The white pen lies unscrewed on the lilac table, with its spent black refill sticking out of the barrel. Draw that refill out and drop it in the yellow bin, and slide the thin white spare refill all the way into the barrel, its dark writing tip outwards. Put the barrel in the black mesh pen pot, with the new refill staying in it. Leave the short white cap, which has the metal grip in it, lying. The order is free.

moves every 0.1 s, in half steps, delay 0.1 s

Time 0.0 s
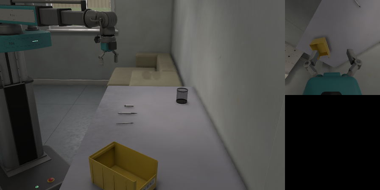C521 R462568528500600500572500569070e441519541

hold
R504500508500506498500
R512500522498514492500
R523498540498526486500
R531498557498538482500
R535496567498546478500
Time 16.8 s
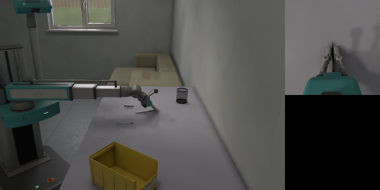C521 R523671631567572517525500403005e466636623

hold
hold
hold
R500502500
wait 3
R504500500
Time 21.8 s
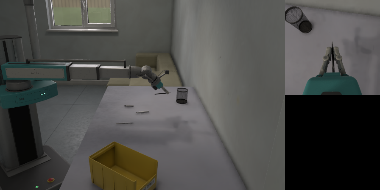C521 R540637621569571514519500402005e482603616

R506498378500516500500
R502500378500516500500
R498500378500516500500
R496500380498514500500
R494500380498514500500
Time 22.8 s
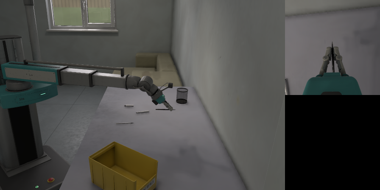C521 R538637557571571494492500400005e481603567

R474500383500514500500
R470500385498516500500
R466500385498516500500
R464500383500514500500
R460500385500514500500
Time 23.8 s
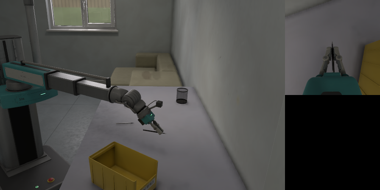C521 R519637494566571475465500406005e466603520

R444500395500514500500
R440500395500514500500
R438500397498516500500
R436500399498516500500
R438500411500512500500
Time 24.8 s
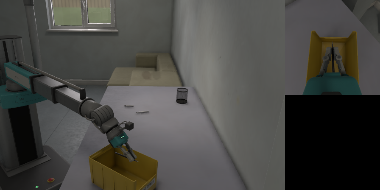C521 R490637446559570461445500417005e445603483

hold
R500500500502500502514
hold
R500498500500500500500
hold
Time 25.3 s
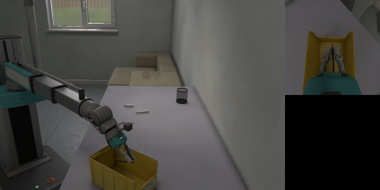C521 R490637445558571461445500417010e444602482

hold
hold
hold
hold
hold
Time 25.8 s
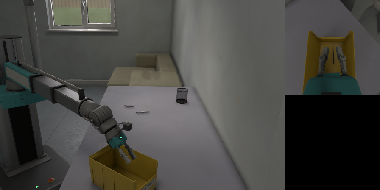C521 R490637445559571461445500417020e444602482

R510500518500498500500
R521500540500496500500
R535500565500492500500
R543500581500490500500
R548500597500488500500
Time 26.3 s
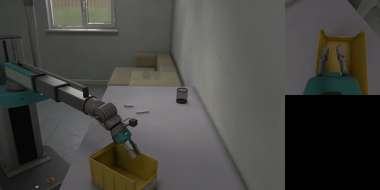C521 R495637455560571463448499414020e447602489

R550500609500486500500
R548500615500486500500
R544500615500486500500
R536506617502484504500
R526514618506484510500
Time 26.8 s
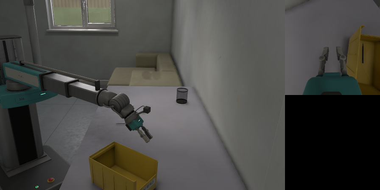C521 R508637485564571471459499409020e456602512

R514520620508484516500
R504524622508482522500
R492528620508482526500
R482530618507482530500
R472530617509484534500
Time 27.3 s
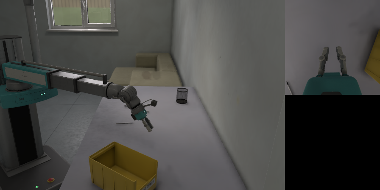C521 R509643517552584485474499403020e462602535

R464528615509484536500
R456524613507484536500
R450522611507484538500
R446516609505484540500
R444512609505484538500
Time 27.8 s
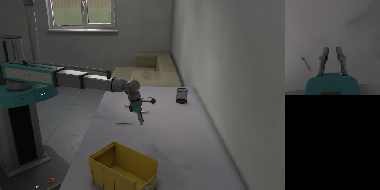C521 R498650548523597497489499401020e464603557

R442506609503486536500
R444502607501486534500
R452500599501486528500
R462498589502486520500
R477498572502490510500
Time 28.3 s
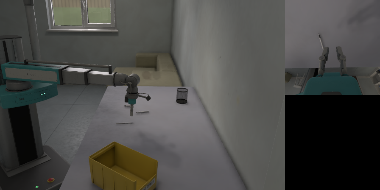C521 R484651577494600499503499400020e463602581

R487498552500494504500
R493500528500496502500
hold
hold
hold
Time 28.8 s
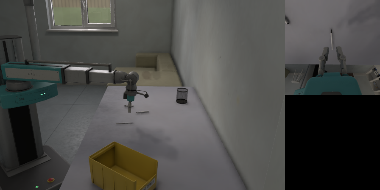C521 R481651586490600499508500400020e462603592

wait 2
R500504500
R500516500e500516498
R500532500e500532500
R500548500e500542500
R500556500e500546500
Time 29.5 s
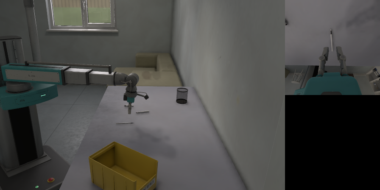C521 R481655586490600499508500400020e462606592

R500558500e500546500
R500556500e500544498
R500552500e500544500
R500540500e502542500
R500522500e502522500
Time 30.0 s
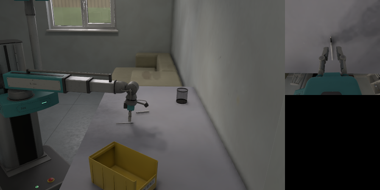C521 R481667586491600499508500400020e462619592

hold
hold
hold
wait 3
R500502500
R500504500
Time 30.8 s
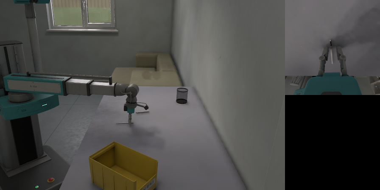C521 R481670586490600499508500400020e462622592

R500506500
R500506500
R500508500
R500508500
R500510500
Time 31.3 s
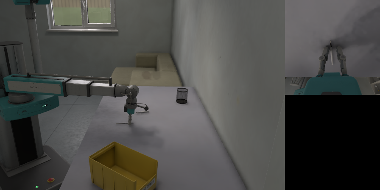C521 R481672586490600499508500400020e462623592

R500500500e500498500
R504504498
hold
R504506500500500500500
hold
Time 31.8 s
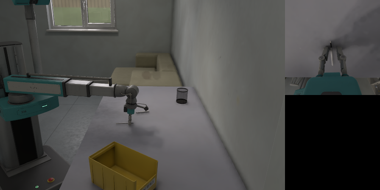C521 R481672586491600499508500400021e462624592

R504506498500500500490
R504504498500500502490
R504504498500500502490
R504506500500500502490
R504506498500500502492
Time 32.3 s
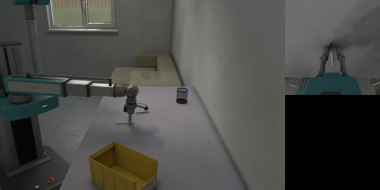C521 R481672586491600499508500400016e462624592

R504506496500500502493
R504506498500500500494
hold
R504506500500500502500
hold
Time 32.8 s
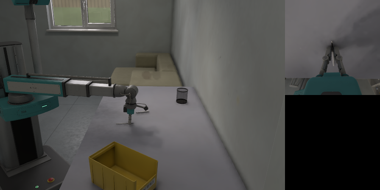C521 R481672586492600500508500400006e462624591

hold
R504506498500500500500
hold
R504506498500500502500
R504504498
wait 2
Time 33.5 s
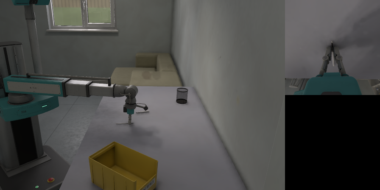C521 R481672586493600500508500400006e461624591

hold
hold
hold
R504500496
R504494496
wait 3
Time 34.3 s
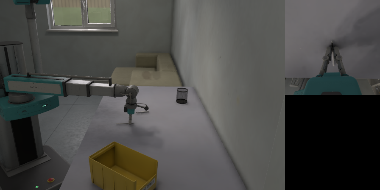C521 R482671586492600500508500400005e461623591

R500498502500500502500
R504496506498500510500
R510494510498500518500
R520492524498498524500
R527490537497498528500
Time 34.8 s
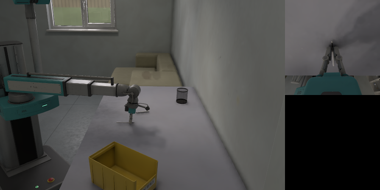C521 R483671587485599499508500400005e466622592

R541490549498498526500
R551490559498496520500
R557490563498494514500
R561492563500494512500
R565494561500496508500
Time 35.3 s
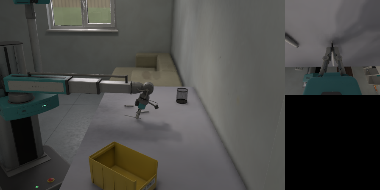C521 R494668600466594495512499401005e487622606

R569496561500496506500
R567496561500494504500
R569498559500492502500
R571500559500492500500
R573500559500494498500
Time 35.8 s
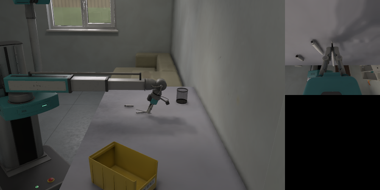C521 R512667617461592493517500402005e507622621

R575502559502494496500
R575504555502492492500
R565512549504492480500
R549516537509494468500
R524514520511498464500
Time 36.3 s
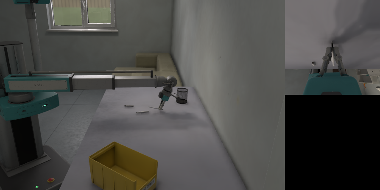C521 R532669632468594491524499403005e523622635

R504510506509500466500
R494504498506500476500
R494502498504500486500
hold
R500500498500500498500
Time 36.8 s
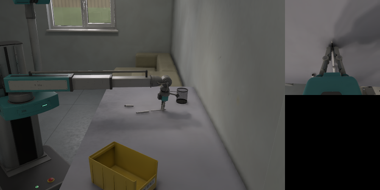C521 R535671634492600498525500403005e514622635

hold
hold
R492500500500498498500
R486500500502496498500
R486498500
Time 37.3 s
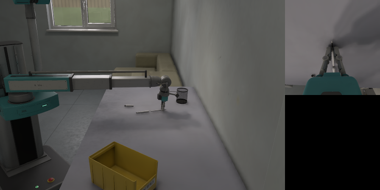C521 R534671634493600498526500403005e513622634

R492500498
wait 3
R500498500
hold
R500498500
hold
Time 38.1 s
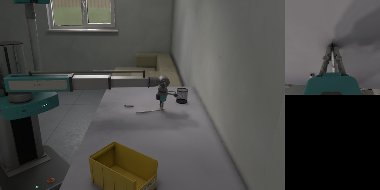C521 R532671634494600499527500404005e511622634

hold
R498498500
hold
R496500498
R494500498
R490500498
R490498498
R488500496
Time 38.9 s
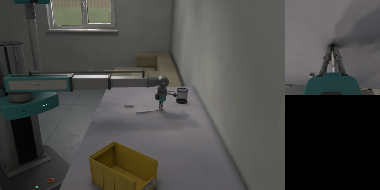C521 R531671634494600499527500404005e509622634

R488500496
R492500498
hold
hold
R490498498
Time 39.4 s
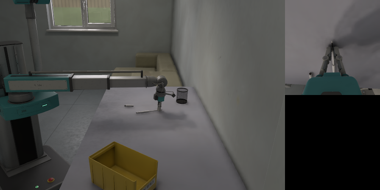C521 R529671633494600499527500404005e507622633

R480498494
R470500491500498498500
R468500491
R466500491
R466500489
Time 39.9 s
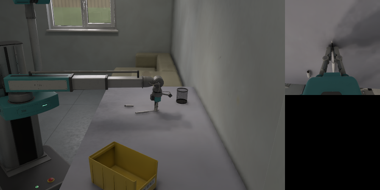C521 R522671631495600499528500404005e501622632

R466500489
R470498491
R476500494
R482500496
R488500498
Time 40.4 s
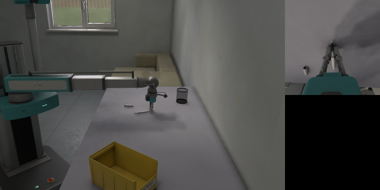C521 R515671629495600499528500404005e493622629

R492498498
hold
hold
hold
R500500500500500500516
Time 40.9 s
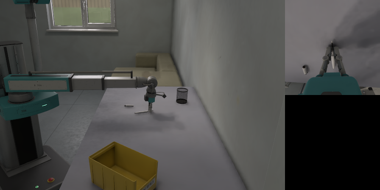C521 R513671628495600499528500404005e491622629

hold
hold
hold
hold
hold
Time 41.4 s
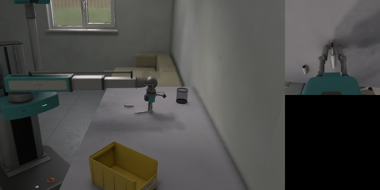C521 R513671628495600499528500404022e491622629

R496500500498500504500
R490498498496500514500
R486496498494502524500
R482492496491502530500
R482488496491500530500
R484486496492500524500
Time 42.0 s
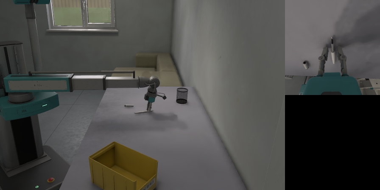C521 R510670628480598494527500404022e496622630

R490490498496500516500
hold
hold
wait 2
R500502500
R500504500
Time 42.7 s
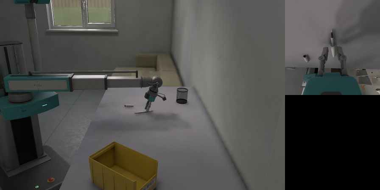C521 R508668627468594491527500404022e499622631

R500506500
R500506500
R500508500
R500508500
R500508500
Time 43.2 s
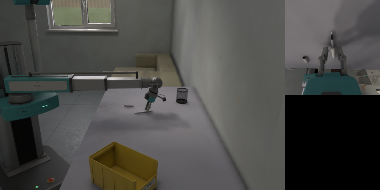C521 R508670627468594491527500404022e499624631

R500506500
hold
hold
R500500500
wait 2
R496500498
R492500496500500502486
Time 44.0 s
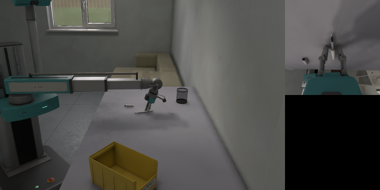C521 R508671627468594491527500404022e499625631

R494500496
hold
hold
hold
hold
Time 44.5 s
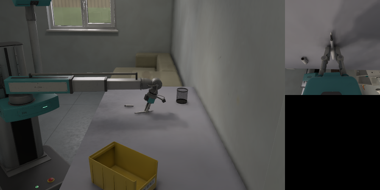C521 R507671627467594491527500404011e499625631

R500500500500500500497
R500500500500500500497
R500500500500500500497
R500500500500500500497
R500500500500500500497
R500500500500500500497
R500500500500500500497
R500500500500500500497
R500500500500500500497
R500500500500500500497
R500500500500500500497
R500498500500500500497
R500492500500500500497
R500480500500500500497e500480502
R500464500500500500497e500466502
R500452500500500500497e502456502
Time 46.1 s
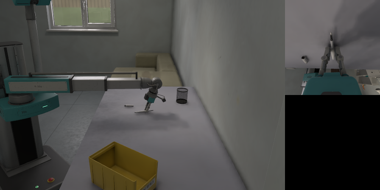C521 R507669627467594491527500404011e499623631

R498442500500500500497e504454502
R500440500e504456502
R500442500e504456502
R500444500e500456502
R500446500e500456502
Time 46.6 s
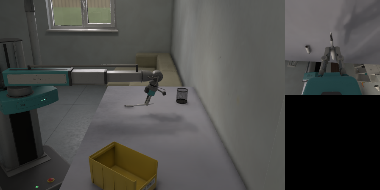C521 R507657627465593490527500404011e499611631

R500444500e500456502
R500444500e500456502
R500444500e500456502
R500448500e498456500
R500460500e494458500
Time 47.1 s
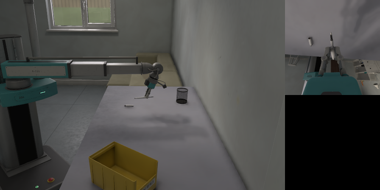C521 R507644627465593490527500404011e499599631

R500476498e496474500
hold
R500500500
hold
hold
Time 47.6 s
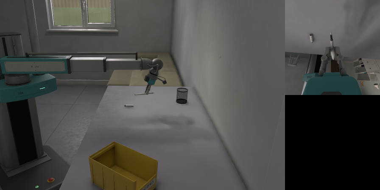C521 R507639627467594491527500404011e499593631

hold
R516502512502496494500
R538506527506492488500
R561512539510490476500
R579514547515492466497
R593510556519492456500
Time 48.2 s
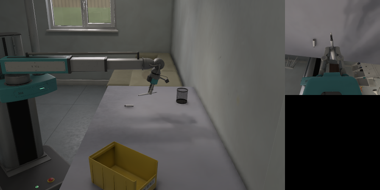C521 R515640632476597493532501405011e502593634

R603504562523492448500
R607494564523494446500
R605484564523498446500
R605474564525500444500
R603464562525502444500
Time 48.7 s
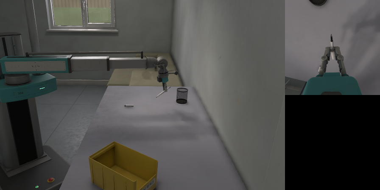C521 R542640648520597512538503408011e508593641

R601454560523502444500
R597446562521502448500
R581454566515498458500
R565468569509494472500
R545484563502492486500
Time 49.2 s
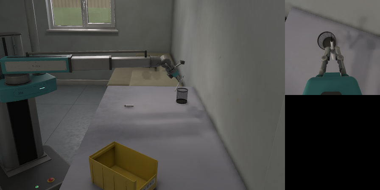C521 R567630664560575528539503408011e514593648

R529492549498492494500
R514496524
R504498508
hold
hold
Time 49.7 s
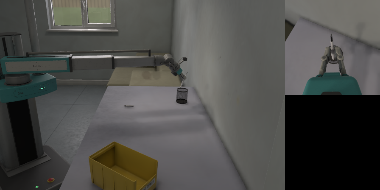C521 R575628675563571531544501410011e519593656

R498504500
R498514500e500514500
R500530500e500530500
R502544500e502540500
R500556500e504546502
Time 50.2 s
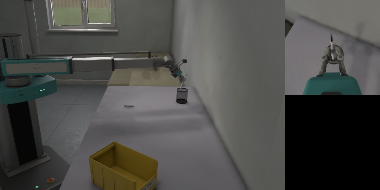C521 R574632675563571531544501410011e519596656

R500556500e504544502
R500552500e502544502
R500554500e502544500
R498554500e500544500
R500552500e500544500
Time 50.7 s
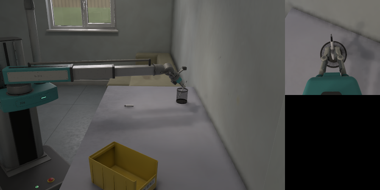C521 R574645675562572531544501410011e520609657

R500548500e498544500
R500536500e494542498
R500520500e496526498
hold
R500498500500500500497
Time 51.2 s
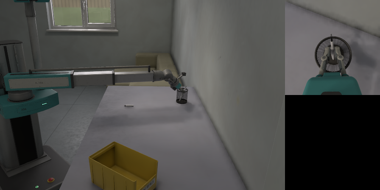C521 R575654675563571531544501410011e519620656

hold
hold
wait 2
R498500500500500500510
R498500500500500500507
hold
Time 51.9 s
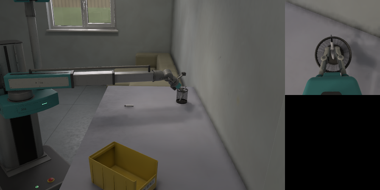C521 R574654675563571531544501410014e519619656

hold
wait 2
R500498500
R500488500e500490500
R500474500e500474500
R500458500e500462500
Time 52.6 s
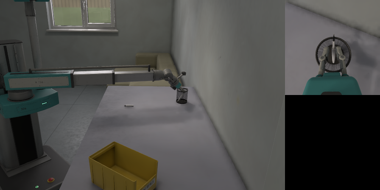C521 R574653675563571531544501410018e519619656

R500446500e496456498
R500440500e494454498
R500444500e496456498
R500448500e498456500
R500448500e500456500
